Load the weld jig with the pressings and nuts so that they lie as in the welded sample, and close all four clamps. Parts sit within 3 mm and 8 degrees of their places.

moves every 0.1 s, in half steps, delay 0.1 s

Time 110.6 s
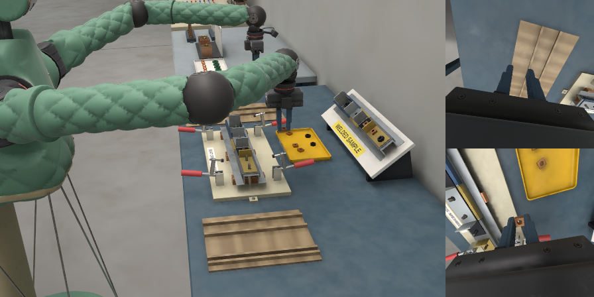C526 R538656605501600499600499508017e484585488 L529647746500600499512499401027e402586765

R394502463500496502500
R398504464500496502500e485502456
R405510467500496502500e487506460
R440522479e496518481
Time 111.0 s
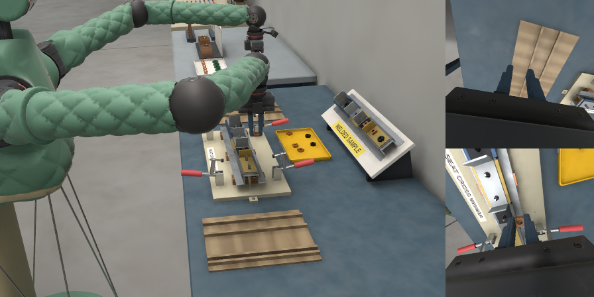C526 R516657597501600500599499511017e480584475 L529647746500600499512499401027e402586765

R479532491e506526503
R496526498e509520513
hold
R496498498
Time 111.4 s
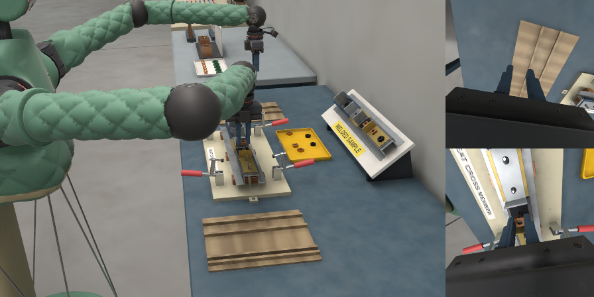C526 R511662596499600499599501511017e480586475 L529647746500600499512499401027e403586765

hold
hold
hold
R500502500504498500500
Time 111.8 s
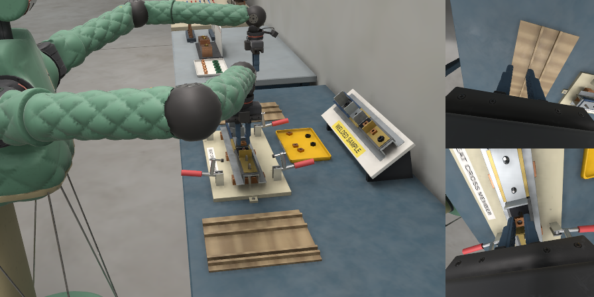C526 R510662596500600499599500511017e480586474 L529647746500600499512499401027e402586765

R498508500506498499500
R498514498
R498518498
R498520500502500500500
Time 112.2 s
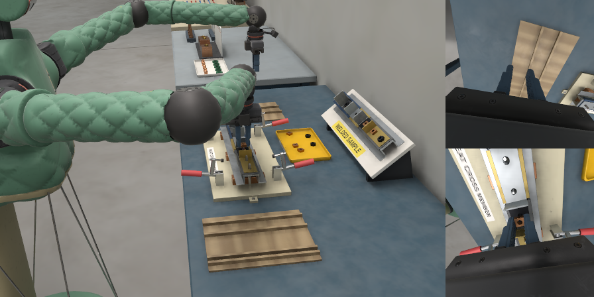C526 R511664596500600502599500512017e480588473 L529647746500600499512499401027e402586765

R498520498502500500510
R498514498500500500509
R498504498
hold
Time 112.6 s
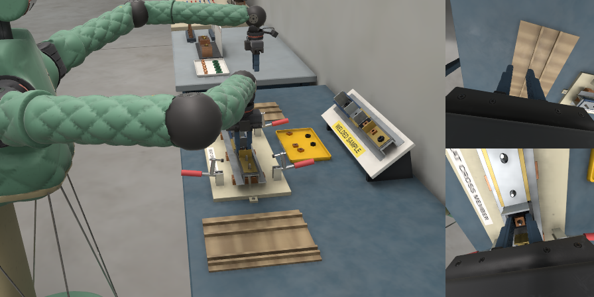C526 R511669596500600502599500512027e480591474 L529647746500600499512499401027e402586765

hold
hold
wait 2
R498480498
R500462498
